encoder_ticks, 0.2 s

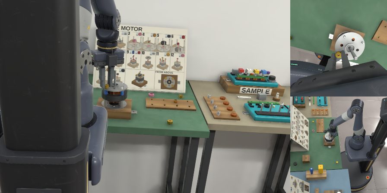R joints 21 18 125 0 37 -52, 305 -92 122, 0 0 -100, 52 -85 0, 19. Torso joints 521. Base. Camera -681 -148 491, 92 -8 -38, -6 -100 7
2284,2253,3470,2050,2471,1452,19,521,0,0,2048

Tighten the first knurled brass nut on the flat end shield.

2284,2253,3470,2051,2470,1747,0,521,0,0,2048
